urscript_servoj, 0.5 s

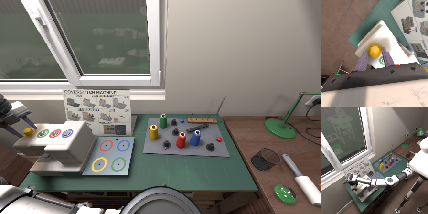R joints -87 101 89 50 82 98 156, 562 586 243, 0 -1 -100, 87 -50 1, 40. Torso joints 621. Base. Head 0 42. Camera 254 0 659, 74 0 -67, 0 -100 0
servoj([-1.5186, 1.7636, 1.5455, 0.8791, 1.4262, 1.7153, 2.7213])
rq_move(162)
set_torso([0.621])
set_base([0.000, 0.000, 0.0000])
set_head([0.0008, 0.7319])

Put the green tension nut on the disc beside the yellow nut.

servoj([-1.5503, 1.8236, 1.4973, 1.0518, 1.3724, 1.7591, 2.5654])
rq_move(149)
